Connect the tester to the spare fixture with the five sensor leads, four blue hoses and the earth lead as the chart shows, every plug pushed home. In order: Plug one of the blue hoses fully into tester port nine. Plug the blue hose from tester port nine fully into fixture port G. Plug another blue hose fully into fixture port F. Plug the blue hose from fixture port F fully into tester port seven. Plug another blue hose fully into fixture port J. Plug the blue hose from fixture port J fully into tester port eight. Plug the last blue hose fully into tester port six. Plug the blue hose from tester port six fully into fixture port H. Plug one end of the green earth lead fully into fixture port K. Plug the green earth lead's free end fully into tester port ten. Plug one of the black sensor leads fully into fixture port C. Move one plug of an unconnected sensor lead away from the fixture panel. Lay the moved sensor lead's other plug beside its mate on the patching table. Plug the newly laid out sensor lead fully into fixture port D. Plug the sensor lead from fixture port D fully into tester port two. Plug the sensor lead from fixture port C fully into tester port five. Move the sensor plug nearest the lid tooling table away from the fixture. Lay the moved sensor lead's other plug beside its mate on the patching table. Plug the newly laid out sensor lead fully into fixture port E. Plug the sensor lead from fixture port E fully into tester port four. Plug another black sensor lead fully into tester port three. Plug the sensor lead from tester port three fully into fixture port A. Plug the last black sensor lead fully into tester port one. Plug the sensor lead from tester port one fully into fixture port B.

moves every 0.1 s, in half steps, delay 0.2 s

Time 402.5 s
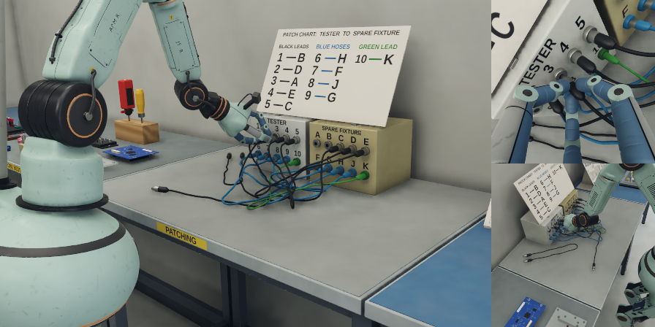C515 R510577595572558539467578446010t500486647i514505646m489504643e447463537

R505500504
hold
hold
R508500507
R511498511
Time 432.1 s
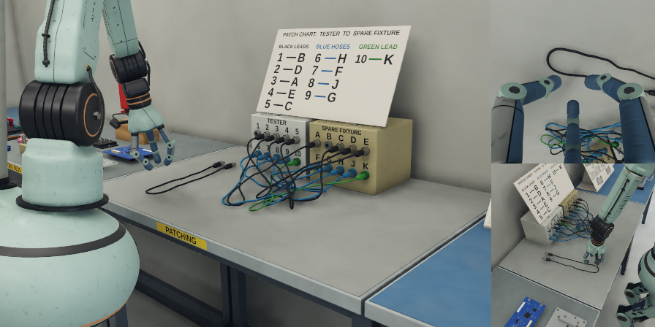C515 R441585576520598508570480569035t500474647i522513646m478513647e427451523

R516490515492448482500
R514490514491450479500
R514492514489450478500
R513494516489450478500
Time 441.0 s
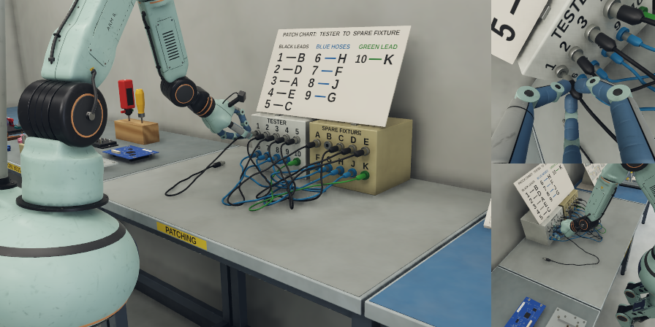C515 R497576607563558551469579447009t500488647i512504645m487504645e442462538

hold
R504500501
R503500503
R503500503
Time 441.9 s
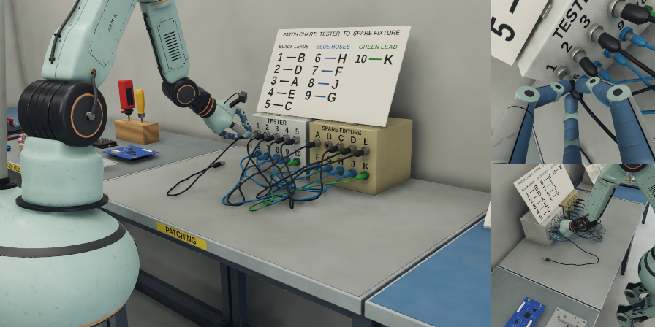C515 R498577608563558551469579447009t500488647i512504645m487504645e443463539

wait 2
R501500503i494498497m507499497
R500500500i500499500m501500500
R498502499t500498500i502501500m498501500
R495502496500502500500t500495500i503502500m497502500
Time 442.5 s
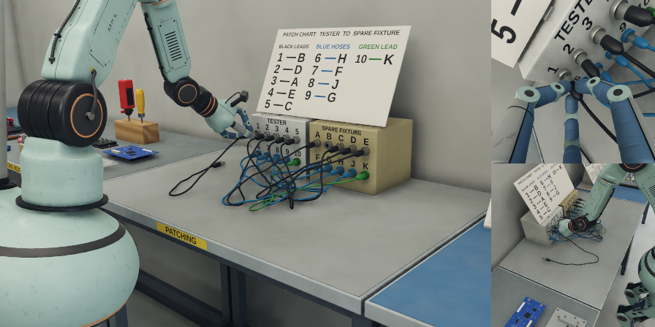C515 R498577608563558551469579447009t500488647i512505645m487505645e443463539

R492502493497504501500t500494500i503503500m496502500
R488502491t500496500m497502500
Rt500496500m500501500
Rt500497500i501502501m500502501
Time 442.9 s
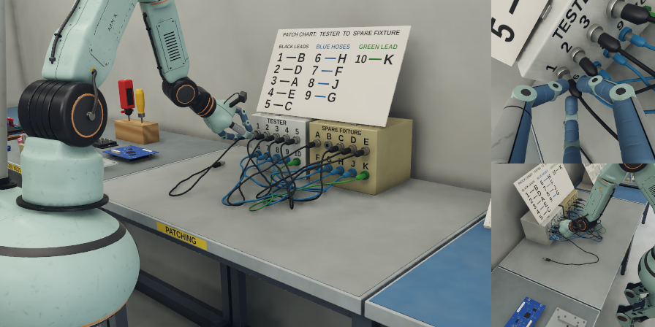C515 R498577608563559550468579447017t500484647i515506645m484506645e442462539

hold
Ri501502501m500502501
Rt500506500i492496501m508497501
Ri482490489m519490489
Ri481490489m519490489
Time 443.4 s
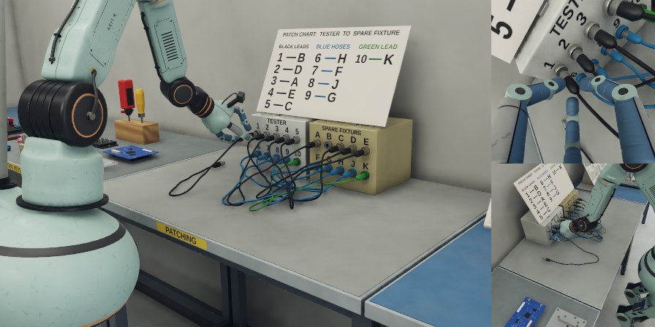C515 R497577607564559550468579447023t500480647i516509646m483509646e442462539

Ri482490487m518490487
R500500500t500502500i481493487m519492487
Rt500504500i481494487m519494487
Rt500506499
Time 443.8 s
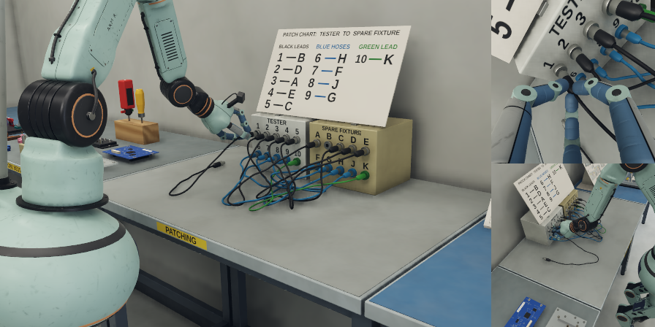C515 R497577607563559550468579447007t500485647i509503643m491503643e442462539

Rt500508498
Rt500509496
Rt500509495
R500500500
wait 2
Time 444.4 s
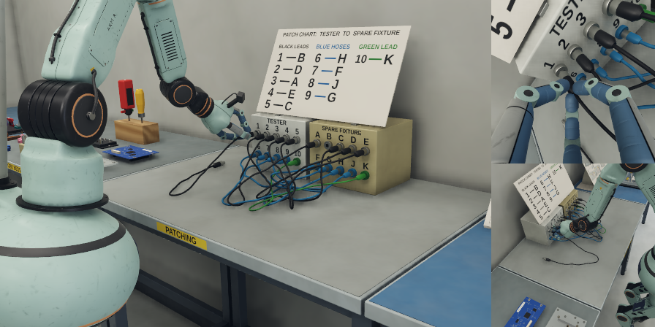C515 R497577607564559550468579447006t500486647i509503643m491503643e442462539

R505500504
R509500510
R512498513
R516500515
R515500517t500498501
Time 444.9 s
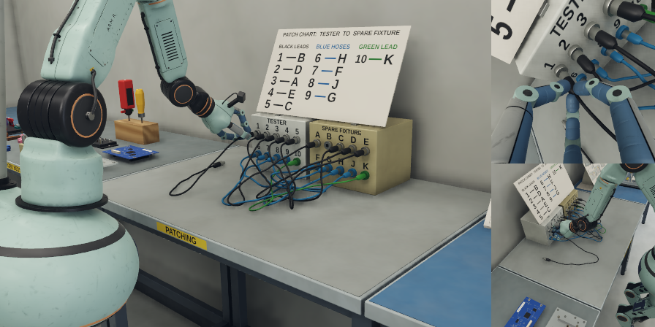C515 R497577607564559549468579447006t500488646i509504643m491505643e442462539

R515500517t500496502
R514500514t500495502
hold
hold
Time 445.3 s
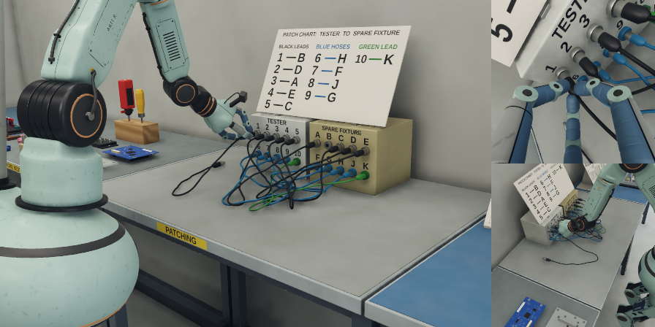C515 R498577608563560549468578447007t500485647i509505642m491505643e443463539

R506498507t500495499i511507505m489507505
R501500503i513508506m487508506
R499502502i515509506m486508505
R495502496i512507504m493503502
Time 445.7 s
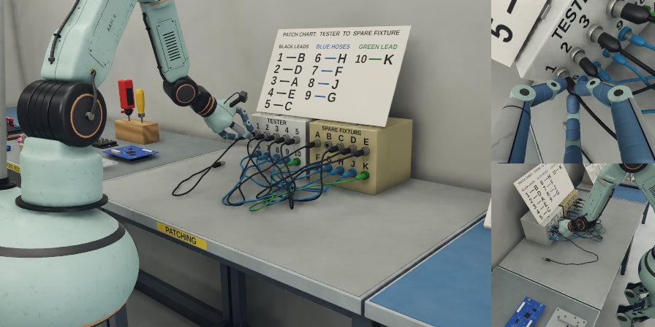C515 R498577608564559549468578447014t500481647i511507644m488507644e443463539

R489496489i508505502m500499500
R484490485i505504501m503498499
R470476477i502502500
R451466472501500503500i498499499m502499499
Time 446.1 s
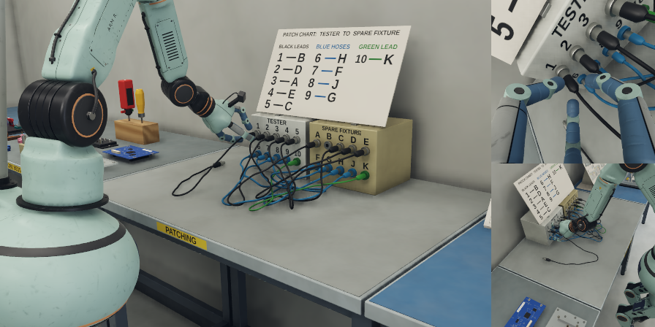C515 R497577607564559550468579447032t500479647i524513649m479512648e442462539

R418474478506494507500i494497498
R395492495509488510500i494496498
R394522523512488513500
R409550546511490515500
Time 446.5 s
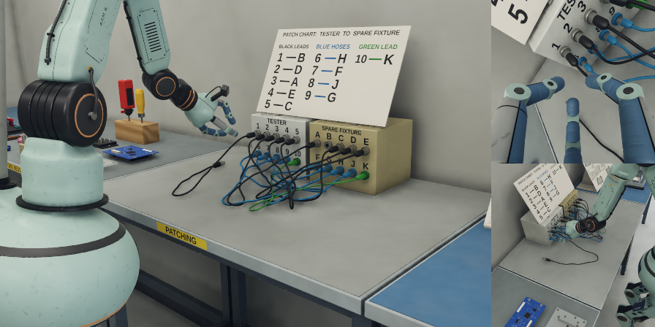C515 R483571602560559553467579449029t500479647i522513647m481511647e436456532

R442564554507492514500
R473566552504496510500
R496556537502500507500
R508542523
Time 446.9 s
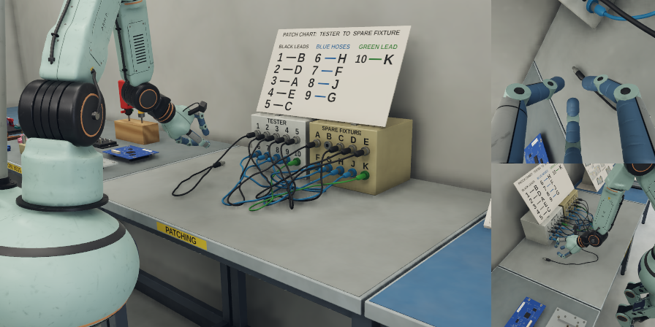C515 R466582612551561561463579452027t500479647i519511647m481511647e432461541

R509524510
hold
hold
R500500500
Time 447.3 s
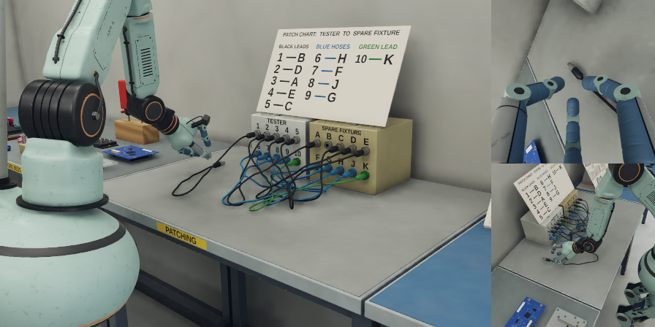C515 R467589616550562561461579452027t500479647i519511647m481511647e434468550

R503502503t500501500i499500500m501500500
R511508515
R519516529500498500500
R524524537
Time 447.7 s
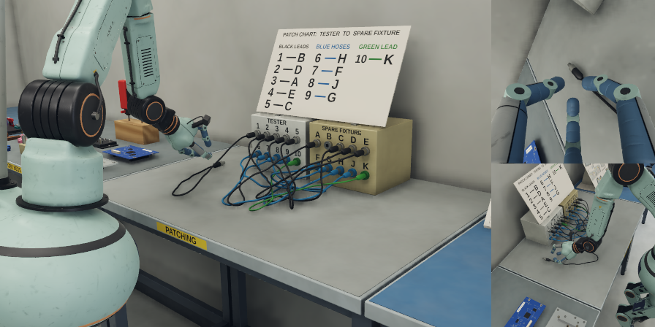C515 R467590617550562561461579452026t500479647i519511647m482511647e435468550

R526528538
R521530530
R513530520
R506532511
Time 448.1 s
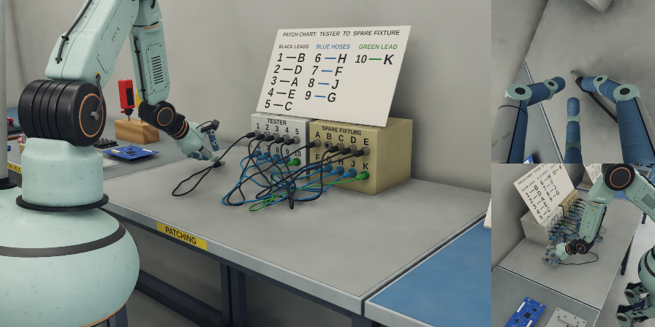C515 R472595625549562561461579452025t500480647i518511647m482511647e438474555

R503534503
R500522500
hold
hold
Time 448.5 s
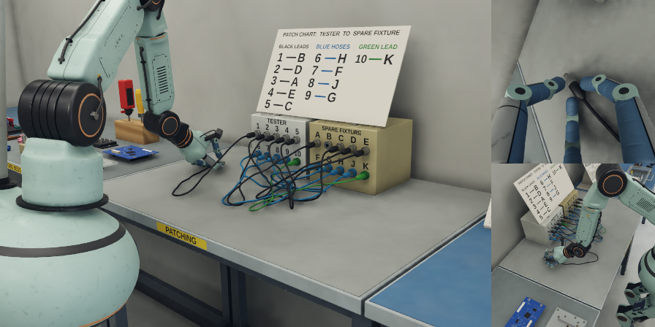C515 R474602627549562561461579452023t500480647i518507645m483507646e440480560

Ri500506502m499505502
Rt500509500i489498501m511498501
Ri482494492m518493492
Ri484495493m517494492
Ri489499494m512499493
Rt500503499i489501495
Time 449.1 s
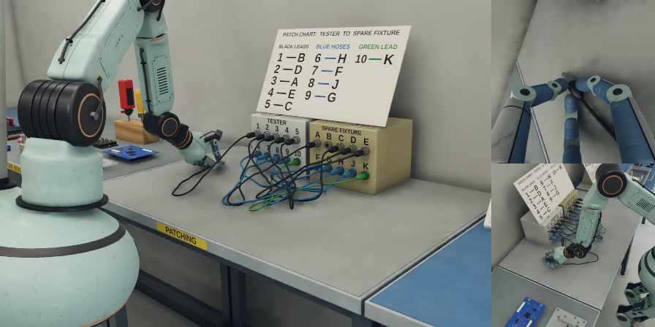C515 R474602627549562561461579452011t500486647i513503646m487503646e440481561

Rt500504499
Rt500504498
hold
hold
hold
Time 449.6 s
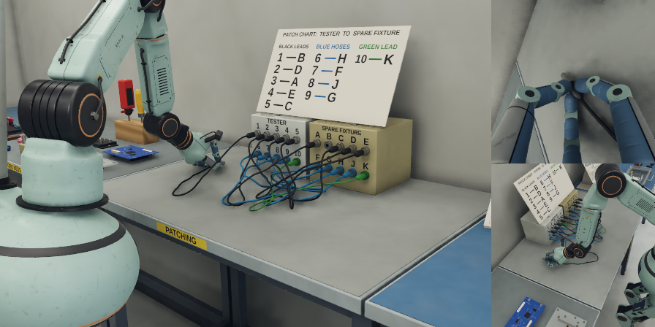C515 R474602627549562561461579452009t500488646i513504645m488504645e440481561

R500488500
R500472500
R497454497t500499501
R496450494t500498501
R497466497t500497502
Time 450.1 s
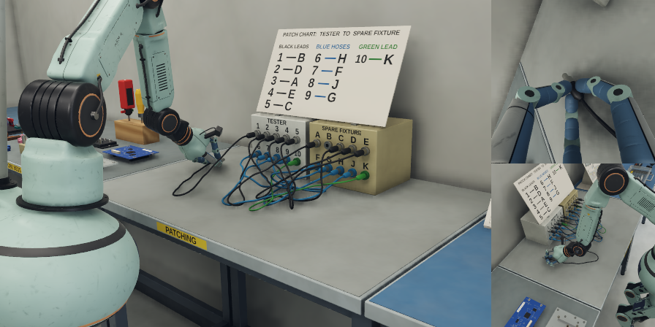C515 R474598627549562561461579452009t500489646i513505645m488505645e439478559

hold
hold
Rt500501499
R500498500
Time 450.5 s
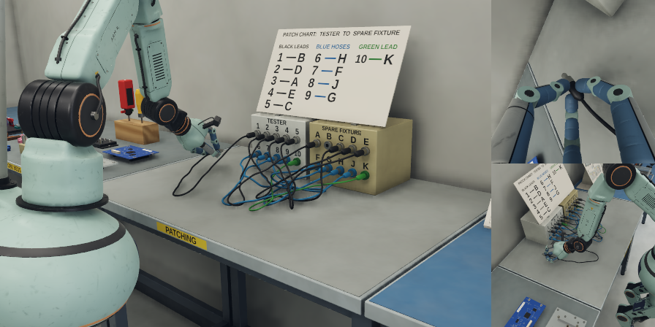C515 R473592626549562561461579452011t500486648i513505645m488504645e438473554

R501474498
R500446496
R500432478496500499500
R501432460492500499500
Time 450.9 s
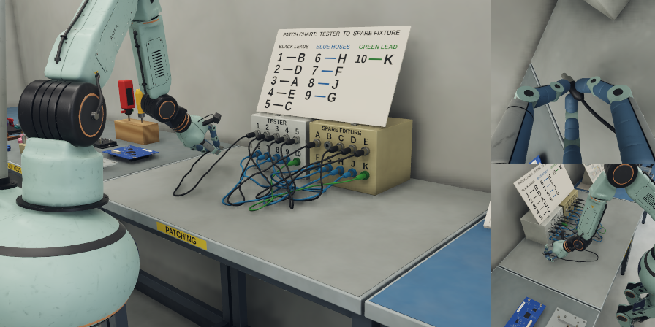C515 R473588626549562561461579452010t500487647i513505645m488504645e438471553

R502448441487502501500
R503464428481502503500
R504476420478502506500
R505482416477502510500
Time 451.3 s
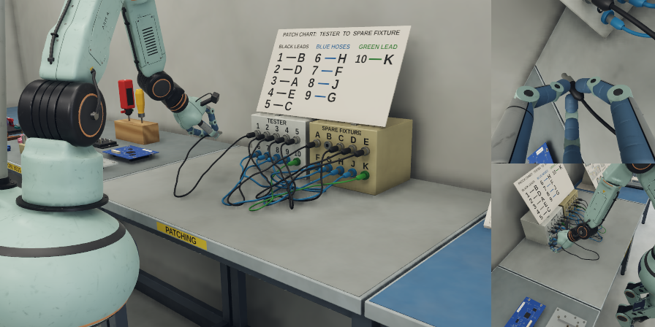C515 R473576616550566556461575447010t500487647i513505645m488504645e434460539

R503484415480500512500
R503484415483500515500
R505484416487502516500
R505484416493500517500
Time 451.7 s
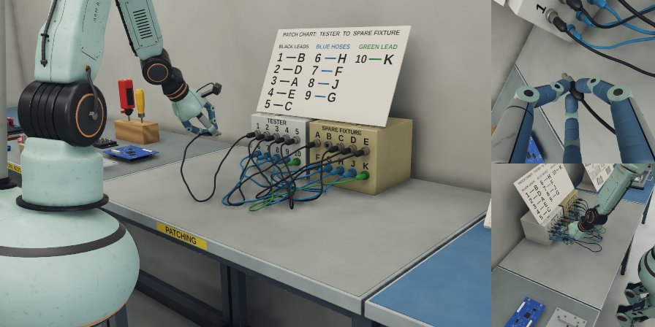C515 R474571597544577546456563436010t500487647i513505645m488504645e432452523

R504486413499500519500
R507488412502504518500
R521490420502508516500
R538496427502510516500
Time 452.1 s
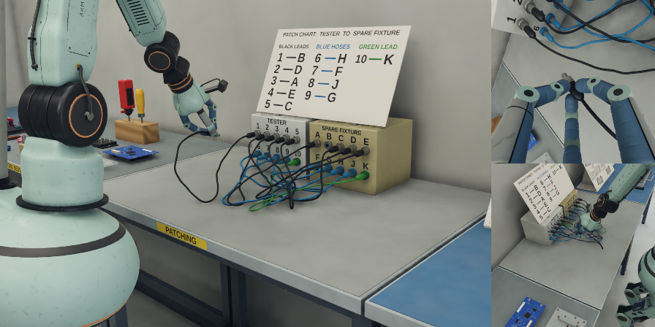C515 R474567579534584543448555435010t500487647i513505645m488504645e428447507

R553502437505512515500
R563502443507514514500
R570506459511512511500
R577508475514510508500
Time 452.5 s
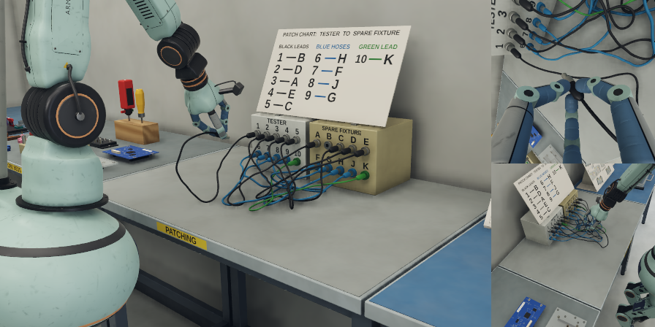C515 R483566564527585545437551442010t500487647i513505645m488504645e423445500

R583510481518508503500
R580508482519506497500
R580508482520508493500
R582508483522508489500
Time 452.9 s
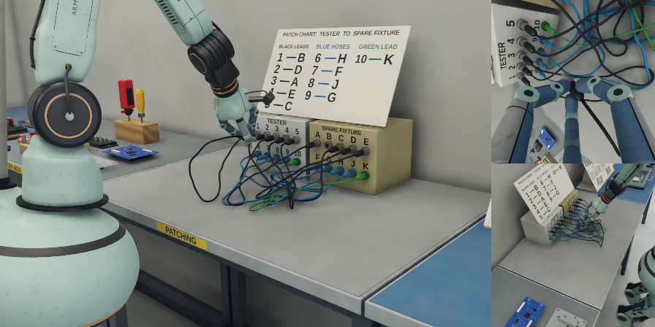C515 R500568558526581553430554453010t500487647i513505645m488504645e433447505

R585510482519508484500
R583510486516508481500
R579514495514506480500
R577522507513504479500
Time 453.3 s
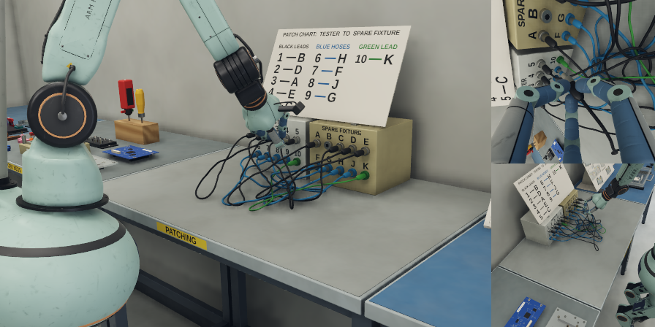C515 R518569555536569563433566465010t500487647i513505645m488504645e448452507

R566526518508502484500
R550526526504500491500
R534522529
R524518527501500498500
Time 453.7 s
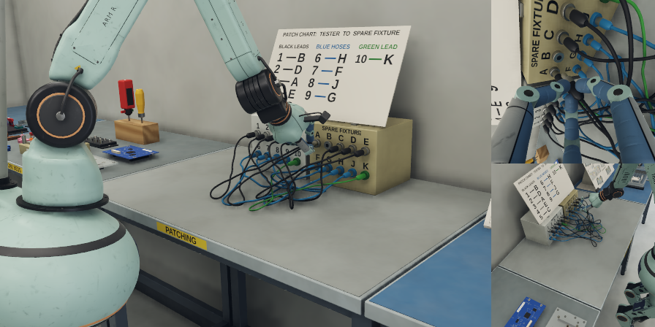C515 R535574557545559567442576472010t500487647i513505645m488504645e463460509

R515512517
hold
hold
hold
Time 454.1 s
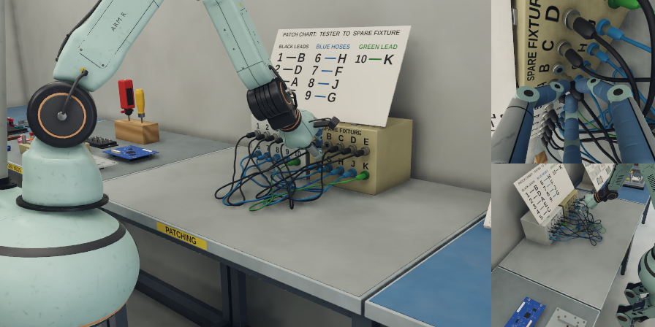C515 R539577561546558567443577472010t500487647i513505645m488504645e469464512

hold
R507496503499498502500
R515494506497496501500
R512496507
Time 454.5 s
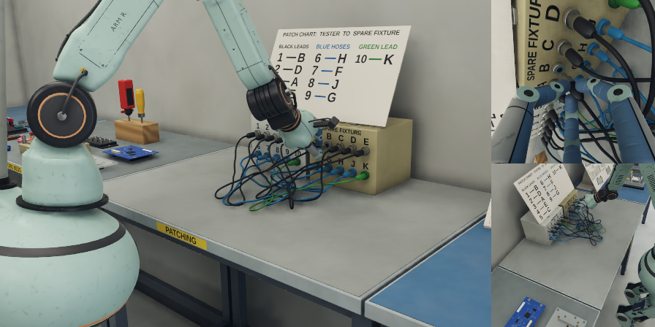C515 R539577561545558567443577472010t500487647i513505645m488504645e469464512

R503502508
R500504506
R502504507
R502502505
